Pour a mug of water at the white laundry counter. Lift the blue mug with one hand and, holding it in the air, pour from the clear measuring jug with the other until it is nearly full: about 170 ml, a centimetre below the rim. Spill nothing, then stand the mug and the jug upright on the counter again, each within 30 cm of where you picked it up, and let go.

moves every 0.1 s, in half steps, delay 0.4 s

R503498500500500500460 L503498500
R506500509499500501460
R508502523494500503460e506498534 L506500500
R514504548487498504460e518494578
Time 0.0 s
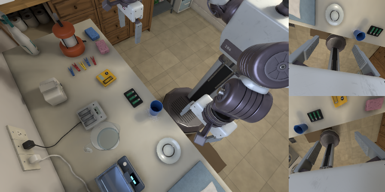C565 R490608374500600500440500580104e530535420 L550616277500600500440500580104e613536281

R520506576480498506460e532498620
R527508598475498508460e539518650
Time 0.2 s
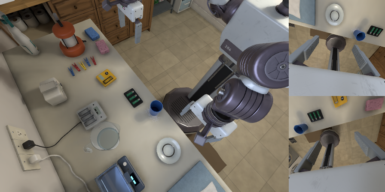C565 R490608374500600499440500580096e530535421 L550616276500600500440500580104e613536281

R528512605473498510468e548540661
R527516600470496513500e553560659
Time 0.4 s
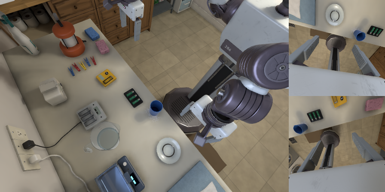C565 R491609378498600496439502580079e532534428 L550616276500600500440500580104e613536281

R525518593467496513500e555588651 L501500499
R524518572472496511500
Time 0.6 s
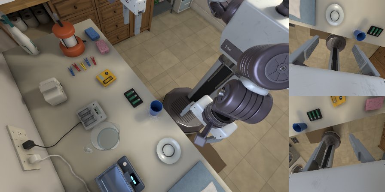C565 R493610388496599488439507579061e536535444 L551616276500600500440500580104e613536281

R520516545480496508500
R513512527486498508500
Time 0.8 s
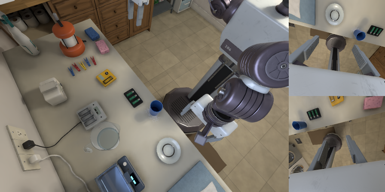C565 R495612398492597477438513577043e542541461 L551615277500600500440500580104e613537281

R511510523489498508500
R511510523489498508500e503586534
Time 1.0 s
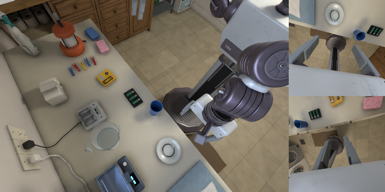C565 R497614406489593466436519574038e547552476 L551616277500600500440500580104e613537281

R511512511487498510500e506574525 L504498501
R508514497487498510500e515544521
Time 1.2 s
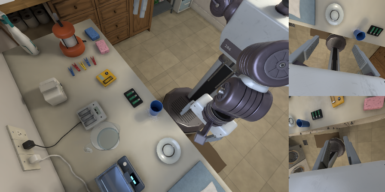C565 R498615409486591461434522572038e548562481 L550616277500600500440500580104e613537281

R509516486487496510500
R509516483487496510500
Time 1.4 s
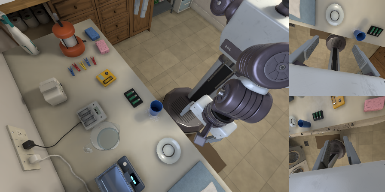C565 R499617411484589456433523571038e548571485 L550616276500600500440500580104e613537281

R507518467486498511500
R502526434484498516500
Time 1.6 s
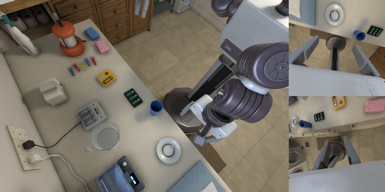C565 R499618411481586452431524569038e550576488 L550616277500600500440500580104e613537281

R497530401487496518500
R492530384490496518500
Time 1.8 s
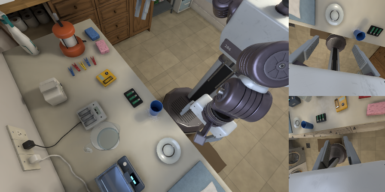C565 R500620409480583448430525567038e554576490 L550616277500600500440500580104e613537281

R490526380493498516500
R490522380496498513500
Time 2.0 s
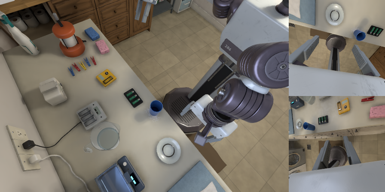C565 R500622404476579444428524565038e555577491 L551616277500600500440500580104e613537281

R490518380497498511500e389584388
R490516383500500511500e403554382
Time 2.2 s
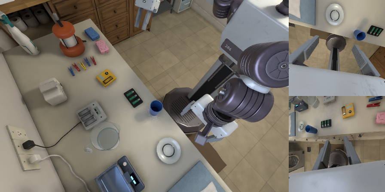C565 R499626392472575440425522563038e548582487 L551616277500600500440500580104e613537281

R490516383501500510500e418526384
R490516383501500510500e431506385
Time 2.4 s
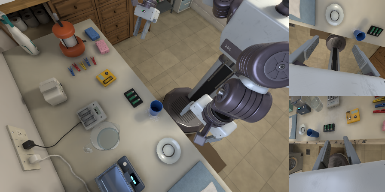C565 R498629380469573439424520562038e537591479 L550616276500600500440500580104e612537281

R489516384503500508500e442490385
R488516383503500508500e451480388
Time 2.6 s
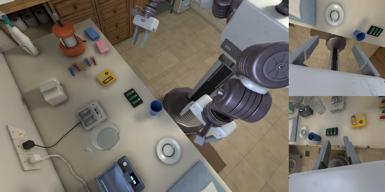C565 R496631368467572439423518562038e527598467 L550616276500600500440500580104e613537281

R488516383503500508500e459476385
R486516384504502510500e468482380 Le494504503
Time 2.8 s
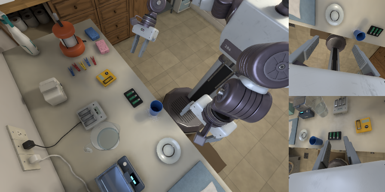C565 R495632356465571439423515562038e520599456 L550616276500600500440500580104e613537281

R485514385506502509500e475492375
R486512384504502507500
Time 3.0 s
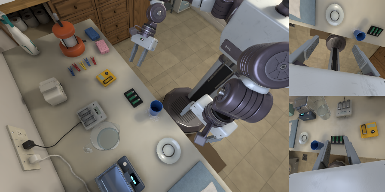C565 R494634344463571440422512561038e515597444 L550616276500600500440500580104e613536281

R486518384504500507500
R486516384504500507500
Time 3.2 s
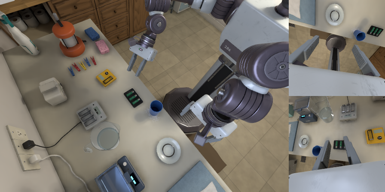C565 R492636332461570441422509562038e511594432 L550616276500600500440500580104e613537281

R486514384504502507500
R485514385504502507500
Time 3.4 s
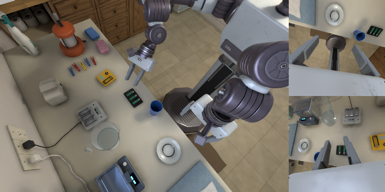C565 R491637320459570442422505562038e510594420 L550616276500600500440500580104e613536281

R485512385504502507500
R485514385506502506500
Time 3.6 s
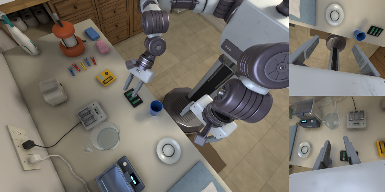C565 R489639309457570443422502562038e510595408 L550616276500600500440500580104e613536281

R486514390506502506500
R486512401504502504500
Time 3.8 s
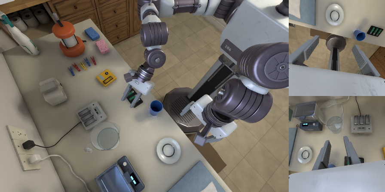C565 R488641297455570445422500562038e511595396 L550616276500600500440500580104e613536281

R488508419503500506500
R490506445501500504500
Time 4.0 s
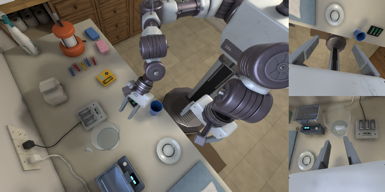C565 R486642285454570446422497563038e515595384 L550616276500600500440500580104e613536281

R494504472
R496500493
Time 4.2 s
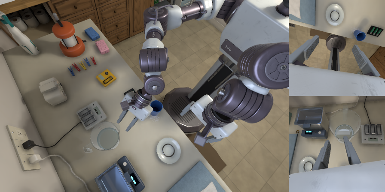C565 R485643274452571448423494563038e520594373 L551616276500600500440500580104e613536281

R497500503
hold
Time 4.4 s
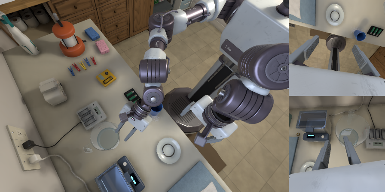C565 R484644267451571449422492563038e524593366 L551616276500600500440500580104e613536281

hold
hold
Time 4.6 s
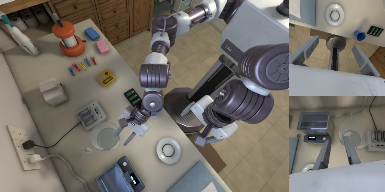C565 R483644265451570449423492563038e525593364 L551616276500600500440500580104e613536281

hold
R504498504
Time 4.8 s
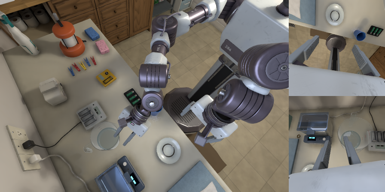C565 R483644266451570449423492563038e525593364 L551616276500600500440500580104e613536281

R506496506
hold
hold
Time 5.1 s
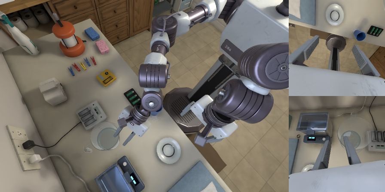C565 R483644266451570449423492563038e525593364 L551616276500600500440500580104e613536281

hold
R493510496
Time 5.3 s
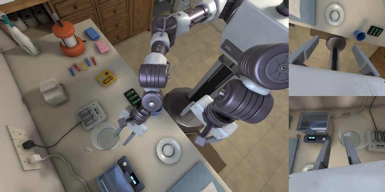C565 R483644266451570449423492563038e525593365 L551616276500600500440500580104e613536281

R482524487
R469544477
R462552470
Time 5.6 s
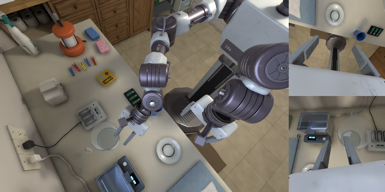C565 R484644266451570449423492563038e525593365 L551616276500600500440500580104e613536281

R468550473
R477538480
